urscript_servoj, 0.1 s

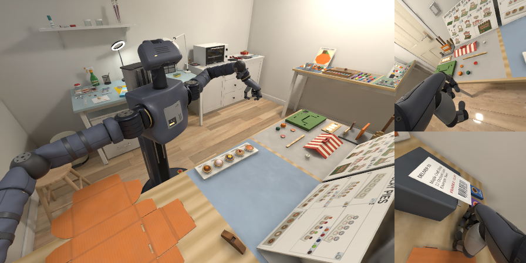R joints 94 107 -103 72 55 -85 98, 179 -830 0, 0 0 -100, -62 -79 0, 6, tips 18 31 107, 18 60 108, 6 44 74, -10 41 66, -22 39 59. L joints 88 105 -64 127 84 -78 35, 381 450 172, 0 0 -100, -98 -20 0, 12, tips 17 -27 107, 17 -66 108, 6 -43 74, -10 -40 66, -22 -39 60. Torso joints 552. Base. Camera 650 -549 621, -47 67 -57, 83 56 -3
servoj([1.6438, 1.8691, -1.7945, 1.2565, 0.9516, -1.4796, 1.7054]) # right
rq_move(239) # right
set_thumb([0.018, 0.031, 0.107]) # right
set_index([0.018, 0.060, 0.108]) # right
set_middle([0.006, 0.044, 0.074]) # right
set_ring([-0.010, 0.041, 0.066]) # right
set_little([-0.022, 0.039, 0.059]) # right
servoj([1.5402, 1.8330, -1.1226, 2.2180, 1.4670, -1.3635, 0.6148]) # left
rq_move(222) # left
set_thumb([0.017, -0.027, 0.107]) # left
set_index([0.017, -0.066, 0.108]) # left
set_middle([0.006, -0.043, 0.074]) # left
set_ring([-0.010, -0.040, 0.066]) # left
set_little([-0.022, -0.039, 0.060]) # left
set_torso([0.552])
set_base([0.000, 0.000, 0.0000])

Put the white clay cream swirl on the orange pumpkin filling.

servoj([1.6437, 1.8692, -1.7945, 1.2559, 0.9517, -1.4790, 1.7045]) # right
rq_move(251) # right
set_thumb([0.018, 0.033, 0.106]) # right
set_index([0.019, 0.056, 0.108]) # right
set_ring([-0.010, 0.041, 0.065]) # right
set_little([-0.021, 0.039, 0.060]) # right
rq_move(223) # left
set_thumb([0.017, -0.028, 0.107]) # left
set_little([-0.021, -0.039, 0.059]) # left
set_base([0.000, 0.000, 0.0002])
